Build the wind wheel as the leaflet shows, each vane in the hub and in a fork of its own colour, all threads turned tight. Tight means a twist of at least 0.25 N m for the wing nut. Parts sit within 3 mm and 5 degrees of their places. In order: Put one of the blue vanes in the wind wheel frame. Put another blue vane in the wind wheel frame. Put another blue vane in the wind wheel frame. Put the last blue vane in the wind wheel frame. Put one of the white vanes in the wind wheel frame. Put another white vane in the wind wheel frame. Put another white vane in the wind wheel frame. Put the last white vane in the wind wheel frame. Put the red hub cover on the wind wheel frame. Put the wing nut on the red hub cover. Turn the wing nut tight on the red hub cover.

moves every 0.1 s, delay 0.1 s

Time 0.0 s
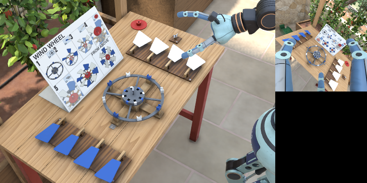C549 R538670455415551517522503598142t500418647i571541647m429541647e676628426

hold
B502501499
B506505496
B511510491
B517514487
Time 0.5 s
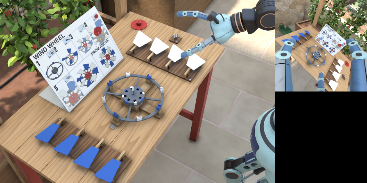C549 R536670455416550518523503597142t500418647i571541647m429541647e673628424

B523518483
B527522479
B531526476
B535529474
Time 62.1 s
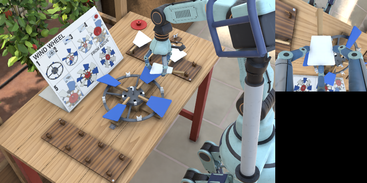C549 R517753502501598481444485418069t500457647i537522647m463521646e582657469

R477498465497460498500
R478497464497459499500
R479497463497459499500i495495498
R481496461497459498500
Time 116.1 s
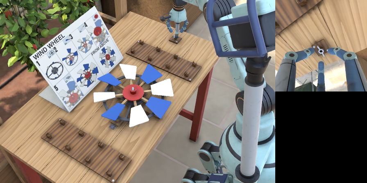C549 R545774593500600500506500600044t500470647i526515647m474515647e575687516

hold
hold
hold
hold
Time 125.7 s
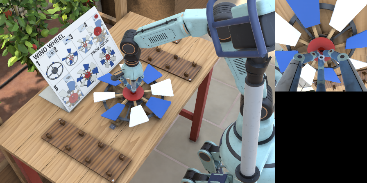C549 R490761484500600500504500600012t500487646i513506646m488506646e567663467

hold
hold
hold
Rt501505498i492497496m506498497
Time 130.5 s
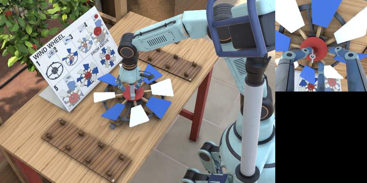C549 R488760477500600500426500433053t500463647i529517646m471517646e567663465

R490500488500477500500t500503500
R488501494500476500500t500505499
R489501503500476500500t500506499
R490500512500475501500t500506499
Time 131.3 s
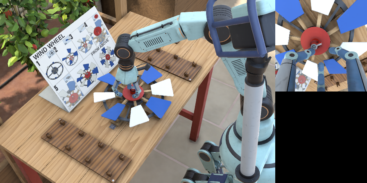C549 R485760478500600500489500401046t500474645i529517646m471517646e564664465

R524501506500477500500t500492502
R525500499500477499500t500494501
R522500492501477499500t500496501
R516500488501477500500
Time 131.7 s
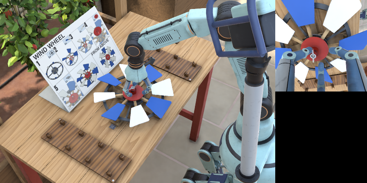C549 R496761479500600500531500405054t500463647i529517646m471517646e573660464

R509500487500477500500t500502500
R502501488500476499500t500505499
R495500490500476499500t500507499
R486500494499476500500t500507499
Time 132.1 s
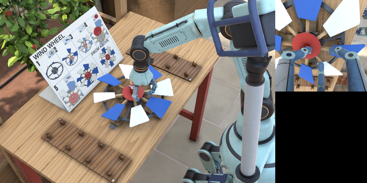C549 R498761475500600500562500421051t500466647i529517646m471517646e575659463

R483501502500475500500t500503499
R488501511500477500500t500501500
R493500516500479501500t500498500
R496500515500483501500t500496501
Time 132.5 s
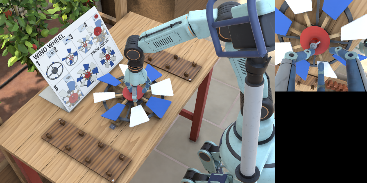C549 R493761477500600500583500444047t500473645i529517646m471517646e571660464

R498501511500490500500t500493502
R498501508500496500500t500493502
R496500506t500493502
R494500504t500494501
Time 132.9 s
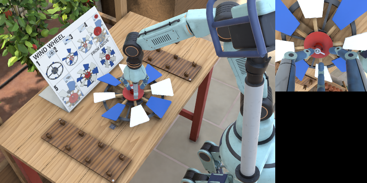C549 R492761481500600500590500456050t500468647i529517646m471517646e569661465

R494500503t500495501
R496500502
Rt500501499
Rt500503499
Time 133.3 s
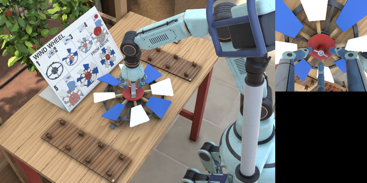C549 R490761482500600500590500456053t500464647i529517646m471517646e568662466

hold
Rt500502500
hold
hold
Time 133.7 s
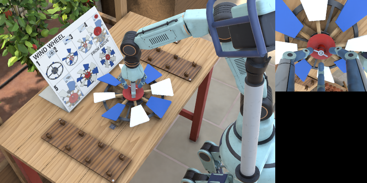C549 R490761482500600500590500456051t500467646i529517646m471517646e568662466

hold
Rt500512500i490494500m510494500
R500500500500501500500
Rt500511500i490494500m510494500
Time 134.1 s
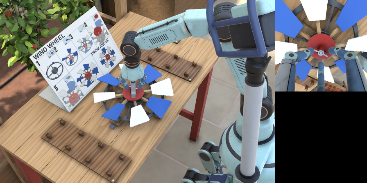C549 R490761482500600500589500455036t500475647i523513647m477513647e568662466

R500500500500501500500i496498500m504498500
R500500501500504500500t500502500
R500500501500507500500t500509496i490494495m510494495
R499500500500511500500t500515493i482490491m517490491
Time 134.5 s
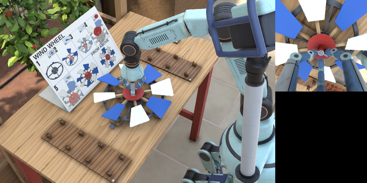C549 R490761482500600500587500450025t500480647i518510646m483510646e568662466

R499500500500516500500t500516492i481489489m518490490
R498500500500521500500t500509496i488493494m507496497
R498500499500525500500t500508497i491493495m500500501
R498499500500527500500t500505499i494494497m495503504
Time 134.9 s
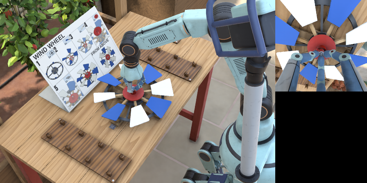C549 R489761482500600500571500430009t500484645i514509645m496502639e567662466

R498500500499528500500t500504499i495495498m494503504
R498500500499528500500t500503499i497496498m495503503
R498500501500528500500t500501499i499498499m495503502
R498500501500528500500m495503502
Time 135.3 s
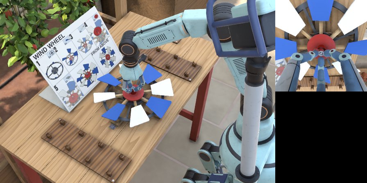C549 R488761483500600500531500405015t500484646i516509646m490506643e567663466

R498500502500528500500i499499500
R498500502500528500500t500501500m497502502
R499500502500527500500t500499500i498500499m498502501
R499501503500527500500i497500499
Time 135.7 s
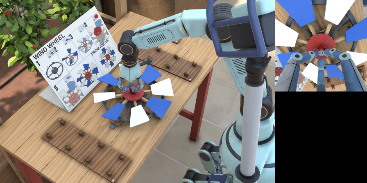C549 R488761483500600500489500401019t500483646i518508646m486508645e566663466

R500501503500528500500t500499500i498501499m498501500
R500500503499528500500t500501500i496500499m500499500
R500500503499528500500i495499499m501499500
R500500502500527500500t500503499i493498497m504498498
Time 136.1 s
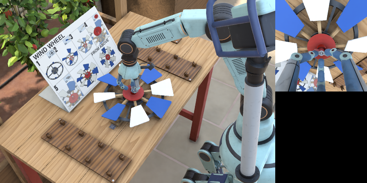C549 R487761485500600500449500414020t500484645i519509646m485508645e566664467

R500500502500527500500t500501500i494498498m502499499
R501501502500528500500
R501501502500528500500i494499498
R501501502500528500500m499501501
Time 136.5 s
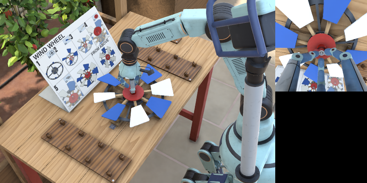C549 R488761486500600500418500443019t500485645i520508647m487507644e566664467

R502501501499527500500t500499500i494500498
R502501501499528500500i493501499m498501501
R502501500500527499500t500498501i493501499m498501501
R502500499500520499500
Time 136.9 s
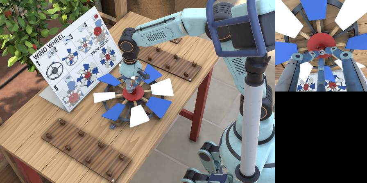C549 R488761487500600500402500480022t500485645i524507647m486508645e566664467

R502500498500514500500t500499501i490501498m500500499
R501501498500511500500i490502498m500500499
R501501498500510500500t500498500i490502498m499500500
R500500499500500500500i490503498
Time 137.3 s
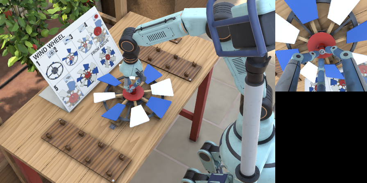C549 R488761487499600500400499497023t500486645i526506647m485509645e566663467

Rt500497501m499501501
hold
hold
hold
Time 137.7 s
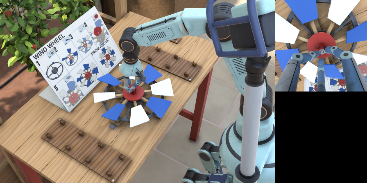C549 R488761487499600500400499493024t500485645i525506647m484509646e566663467

R500500499500493500500i492499499
R499500498500486500500t500493501i496502499m496502501
R499500499500486500500t500480502i507508500m485508502
R499500500500489499500t500471502i518514500m476513501
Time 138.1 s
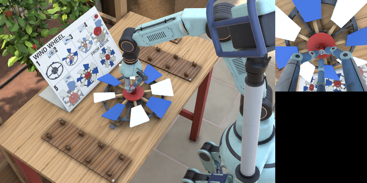C549 R488760487499600500402499480025t500483645i523507647m483510646e566663467

R500497499500493500500t500472501i519515500m477513500
R500491499t500481499i513512499
R501481500t500492499
R501473500502499501500
